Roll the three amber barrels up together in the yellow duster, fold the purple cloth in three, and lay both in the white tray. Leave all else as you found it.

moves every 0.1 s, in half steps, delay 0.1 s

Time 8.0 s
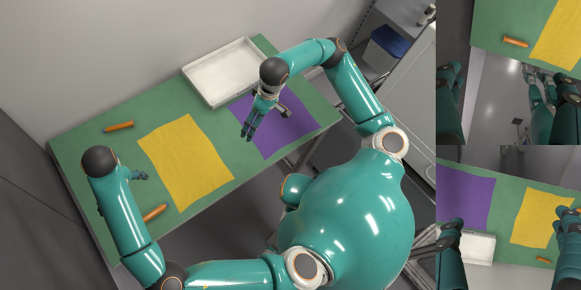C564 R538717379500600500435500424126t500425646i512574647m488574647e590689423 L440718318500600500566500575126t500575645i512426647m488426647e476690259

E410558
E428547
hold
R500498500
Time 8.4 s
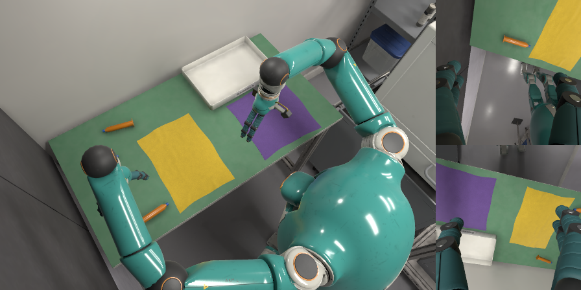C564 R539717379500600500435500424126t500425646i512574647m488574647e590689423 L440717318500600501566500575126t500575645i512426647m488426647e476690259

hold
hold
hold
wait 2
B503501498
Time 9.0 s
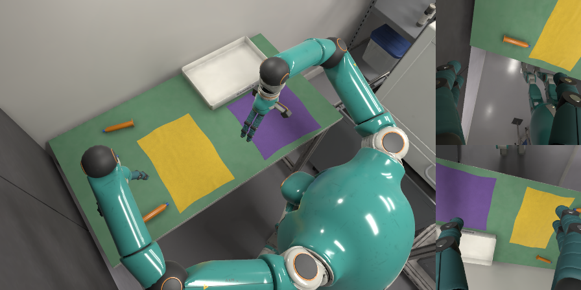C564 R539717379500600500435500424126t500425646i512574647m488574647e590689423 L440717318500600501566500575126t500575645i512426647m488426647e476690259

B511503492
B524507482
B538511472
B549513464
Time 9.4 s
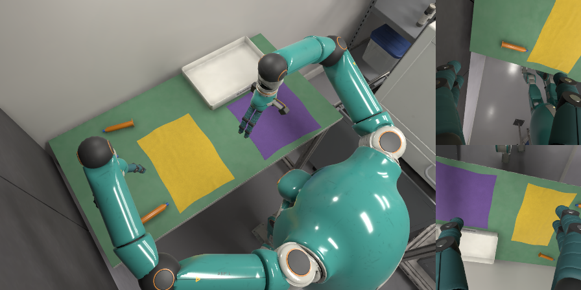C564 R536717383500600500433500426126t500425646i512574647m488574647e589689425 L435717325499600501568500573126t500575645i512426647m488426647e471690264

B556515459
B560515457
B559515458
B554514460
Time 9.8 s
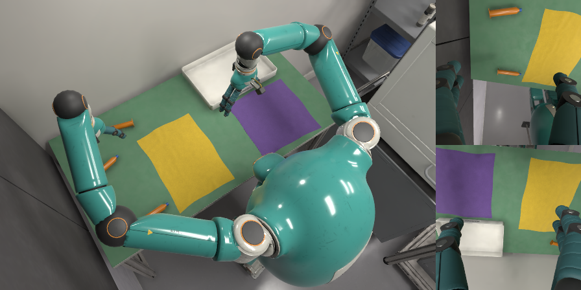C564 R522717402500600500424500435126t500425646i512574647m488574647e581689436 L415717357500600501577500564126t500575645i512426647m488426647e445690290

B545512466
B535510473
B523506483
hold
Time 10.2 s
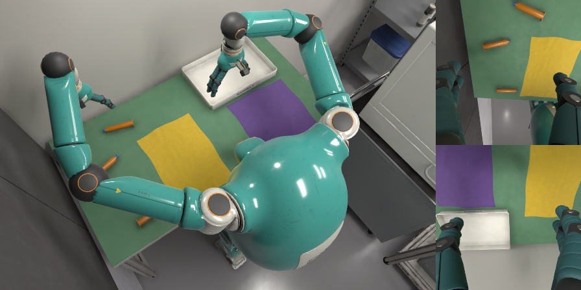C564 R514717418500600500418500442126t500425646i512574647m488574647e576689446 L403718383500600500583500556126t500575645i512426647m488426647e425690316

hold
hold
L502498496
hold
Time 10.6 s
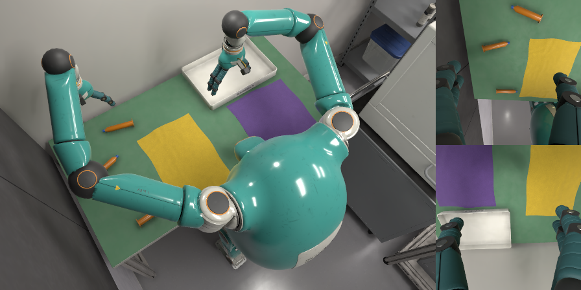C564 R515717417500600500418500443126t500425646i512574647m488574647e576689447 L404717384500600501583500556126t500575645i512426647m488426647e424690318

hold
hold
hold
hold
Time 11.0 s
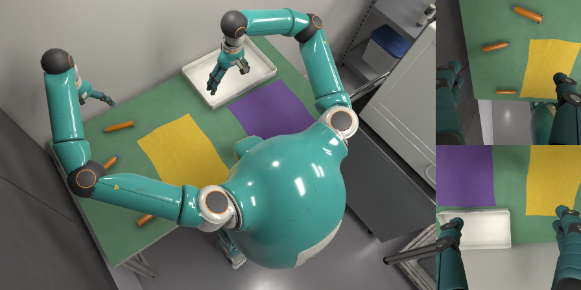C564 R514717418500600500418500443126t500425646i512574647m488574647e576689448 L403717384500600501583500556126t500575645i512426647m488426647e424690318

hold
E502500
E518500
E545500
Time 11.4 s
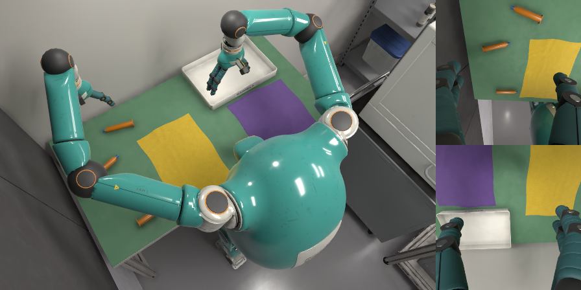C564 R514717418500600500418500443126t500425646i512574647m488574647e576689448 L403717384500600501583500556126t500575645i512426647m488426647e424690318

E569500
E576500
E558500
hold
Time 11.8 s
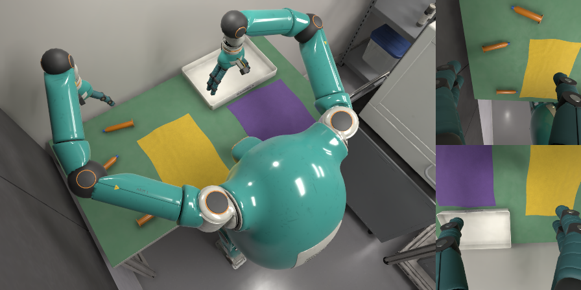C564 R514717418500600500418500443126t500425646i512574647m488574647e576689448 L403717384500600501583500556126t500575645i512426647m488426647e424690318

hold
hold
hold
hold
hold
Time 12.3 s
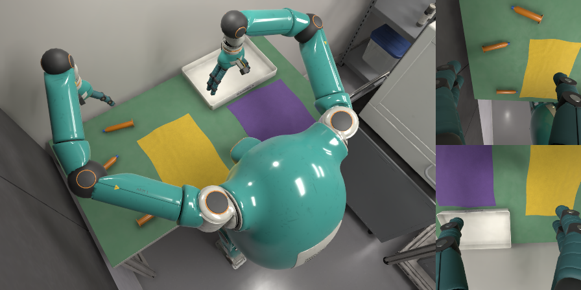C564 R514717418500600500418500443126t500425646i512574647m488574647e576689448 L403717384500600501583500556126t500575645i512426647m488426647e424690318

Rt500501500i500499500m500499500 L500516508500492500500t500498500i500502500m500502500e501498499
Rt500510500i500490500m500490500 L498536518500480500500t500490500i500510500m500510500e501500501
Rt500512500i500488500m500488500 L497560528501466501500t500488500i500512500m500512500
Rt500511499i500489499m500489499 L495580538501456501500t500489500i500511500m500511500
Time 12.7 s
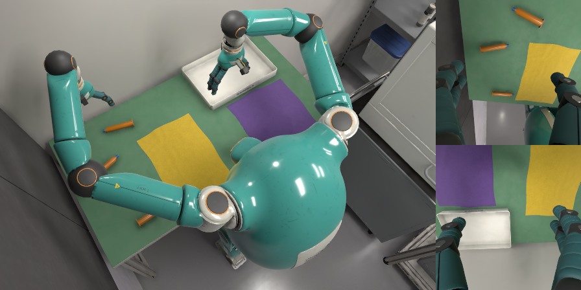C564 R514717418500600500418500443119t500431646i512567647m488567647e576689447 L403722387500600501577500564119t500569646i512433647m488433647e424689319

Rt500508499i500490499m500490499 L495594544501450501500t500492500i500511500m500511500
Rt500506500i500489500m500489500 L495594547501448501500t500494500i500511500m500511500
Rt500506500i500488500m500488500 L496594545504448501500t500495500i500511500m500511500
Rt500506500i500488500m500488500 L496594545504448501500t500494500i500511500m500511500
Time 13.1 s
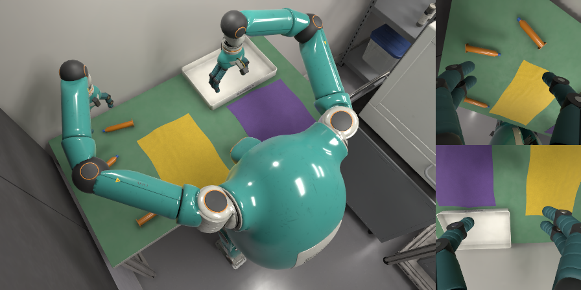C564 R514717418500600500418500443094t500442646i512553647m488553647e576689448 L402742397499600501548500588094t500558646i512447647m488447647e423696324

Rt500507500i500488500m500488500 L495594544504448501500t500493500i500511500m500511500
Rt500508500i500488500m500488500 L493594545504448501500t500492500i500511500m500511500
Rt500509500i500489500m500489500 L495594547504448501500t500491500i500512500m500512500
Rt500509500i500495500m500495500 L495594547504448501500t500491500i500505500m500505500
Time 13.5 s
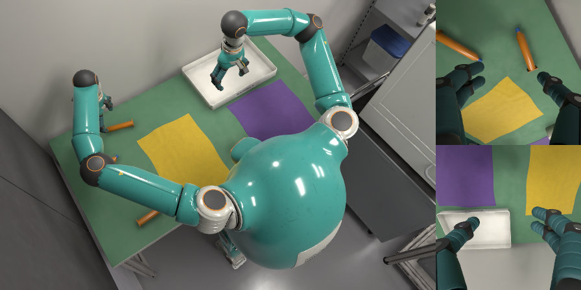C564 R514717418500600500418500443071t500451646i512539647m488539647e576689447 L401762406497600503511497599073t500550646i512460647m488460647e423705331

Rt500509500i500496500m500496500 L495592544506448500500t500491500i500505500m500505500
Rt500509500 L495588541506452500500t500491500
Rt500503500i500496500m500496500 L498568532503462500500t500500499i500502500m500502500
Rt500514498i500487498m500487498 L500546523501474501500t500491498i500509498m500509498
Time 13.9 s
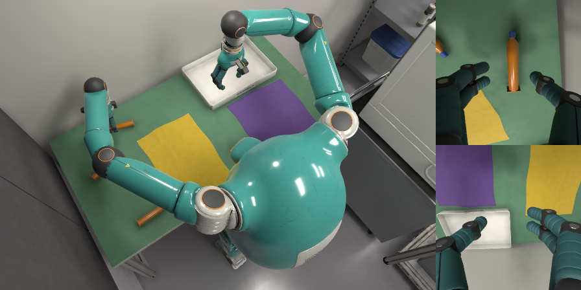C564 R514717418500600500418500443056t500461646i512534647m488534647e576689447 L400782416496600505475494597056t500539646i512466647m488466647e426716341

Rt500503500i500498500m500498500 L500522511501488501500t500496500i500501500m500501500
Rt500515497i500492498m500492498 Lt500495500
Rt500498501i500506501m500506501
hold
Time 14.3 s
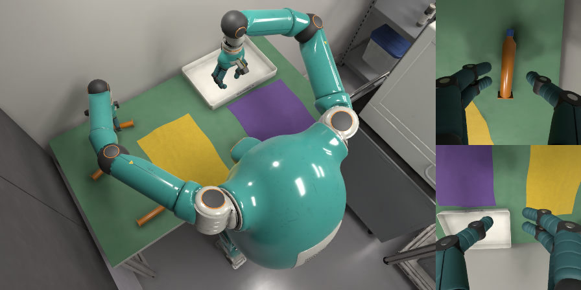C564 R514717418500600500418500443037t500472644i512526645m488526645e576689447 L400786418495600505467494594049t500534645i512468647m488468647e428719345

hold
Rt500497500
L504504501t500495500i500505500m500505500
L510510504500502500500
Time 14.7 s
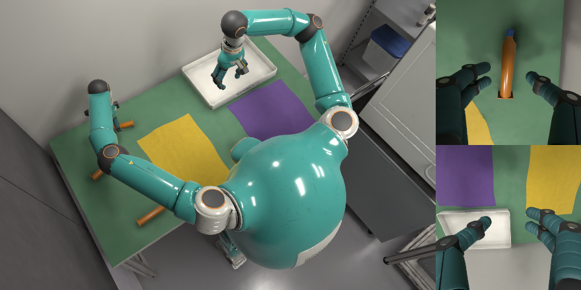C564 R514717418500600500418500443049t500466646i512532647m488532647e576689447 L400786418495600505467493594049t500534645i512467647m488467647e428719345

L517520506500504500500t500495500i500505500m500505500
L521530507500504500500t500492498i500507498m500507498
L517536506500504500500t500499500i500501500m500501500
L510540502
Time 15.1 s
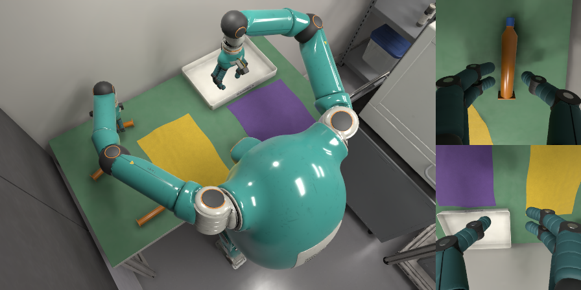C564 R514717418500600500418500443049t500466645i512533647m488533647e576689447 L403791419495600505469494595034t500526645i512474646m488474646e428721345

L503534500
L501526501
L500520500
L500524500
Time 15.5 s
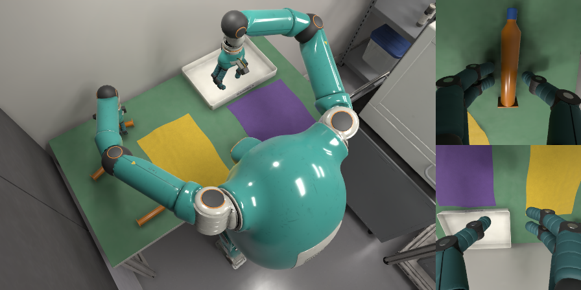C564 R515717418500600500418500443050t500466645i512533647m488533647e576689447 L404796419495600505470494595038t500528645i512473646m488473646e429725346

Lm500500501
hold
hold
Lm500499502
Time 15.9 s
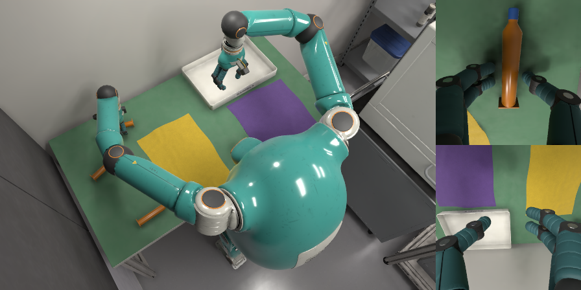C564 R515717418500600500418500443050t500466645i512533647m488533647e576689447 L404796419496600504470495595037t500528645i512474646m488474645e430725347

L499522501
L499518501t500495500i500503501m500503502
L499512501m500503501
L500506503t500495500i500504501
L499500504t500495500i500504500m500503501
L499498504t500495500i500505500m500504501
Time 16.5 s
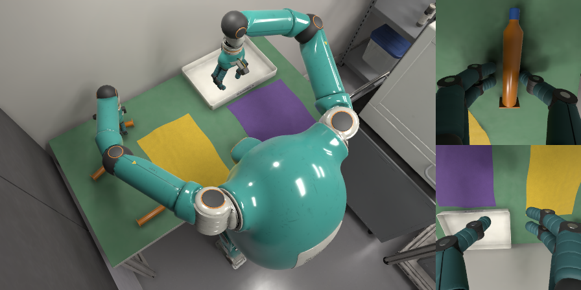C564 R515717418500600500418500443050t500466645i512533647m488533647e576689448 L404796419496600504470495595031t500524645i512475646m488475646e429725347

Lt500495500i500505500
L499498501t500495500i500505500m500506500
Lt500495500i500505500m500506500
L500494500t500501500i500500499m500506500
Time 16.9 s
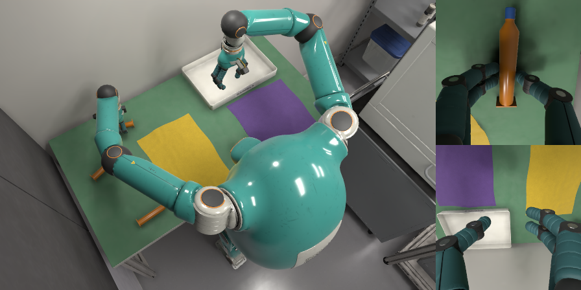C564 R514717418500600500418500443050t500466645i512533647m488533647e576689448 L404795420495600505470494595022t500518645i512480647m488478647e429724346

L500486500t500498499i500502499m500502499
L510470496500498500500t500493497i500505498m500503498
L526458489499496499500t500488496i500508498m500505498
L549458478497494497500t500488496i500509498m500507498
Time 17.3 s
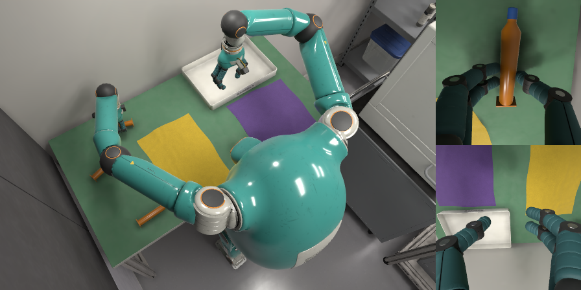C564 R514717418500600500418500443050t500466645i512533647m488533647e576689447 L406791419495600505469493595019t500517645i512481646m488481647e427721343

L573468466496492496500m500508498
L591480459496490496500i500509497
L597486457496490496500m500508497
L601490455497488497500
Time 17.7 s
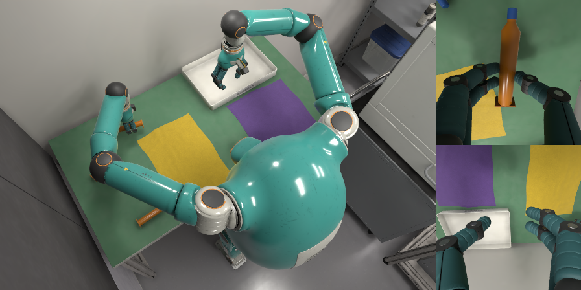C564 R514717418500600500418500443050t500466645i512533647m488533647e576689447 L419785413497600503464496593018t500516645i512481647m488481647e424716336

L603496454500488500500
L604500453500488500500
L600502454500488500500
L601506455500488500500
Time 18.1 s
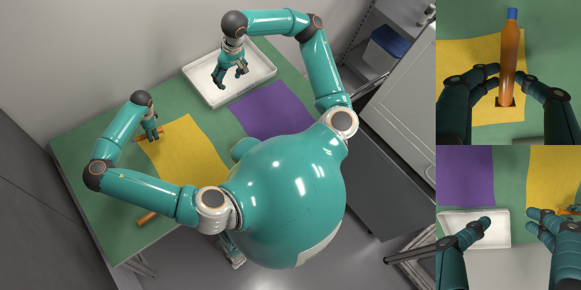C564 R514717418500600500418500443050t500466645i512533647m488533647e576689447 L441783403496600503456496590018t500516645i512482646m488481646e422714330

L603512454501488501500
L598516455500490500500e505504517
L590520458500490500500
L568526470500492500500
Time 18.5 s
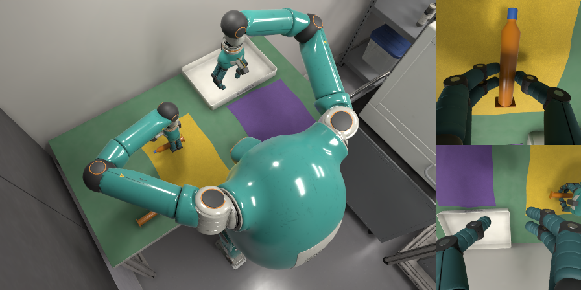C564 R514717418500600500418500443050t500466645i512533647m488533647e576689447 L462786393494600504449494586018t500516645i512482646m488481646e422714331

L541538482500494500500
L517538492
L506530497
L501518499
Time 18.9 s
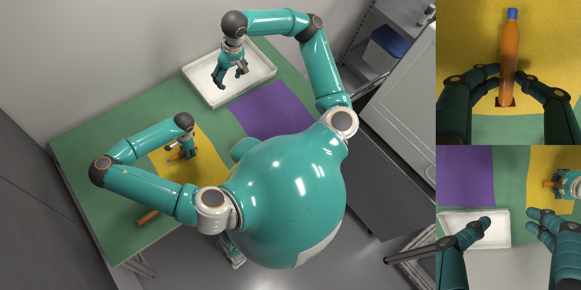C564 R514717418500600500418500443050t500466645i512533647m488533647e576689447 L472793388494600504445493583018t500516645i512482646m488481646e423719335

L500508500
hold
hold
hold
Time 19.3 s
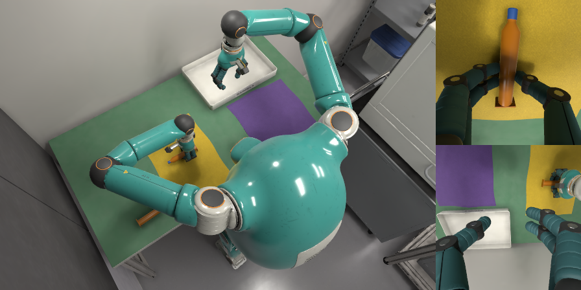C564 R514717418500600500418500443050t500466645i512533647m488533647e576689447 L473795388494600504445494583018t500516645i512482646m488481646e424721335

Lt500495498i500505499m500504499
Lt500499500i500501500m500501500
Lt500501500i500498500m500498500
Lt500502500i500497500m500497500
Lt500504500i500496500m500496500
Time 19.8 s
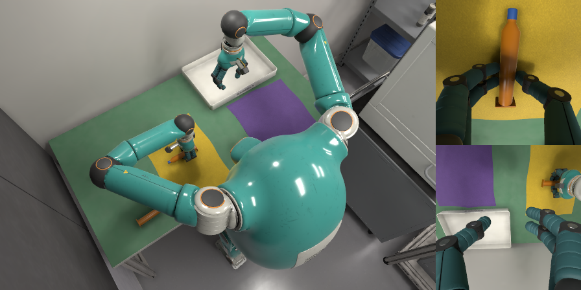C564 R514717418500600500418500443050t500466645i512533647m488533647e576689447 L473795388494600504445494583021t500518646i512480647m488479647e424721335

Lt500510500i500493500m500492500
Lt500515500i500488500m500488500
Li500491500m500491500
Li500494500m500495500
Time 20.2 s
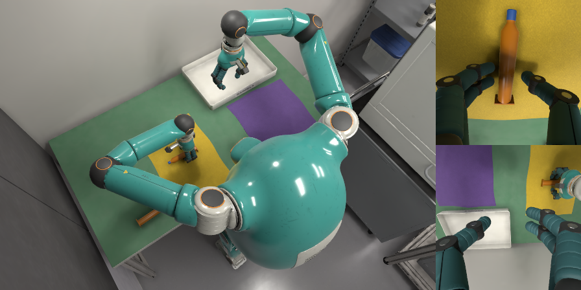C564 R514717418500600500418500443050t500466645i512533647m488533647e576689447 L473795388494600504445494583042t500530646i512471647m488470647e424721335

hold
hold
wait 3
L500492500
L500478500
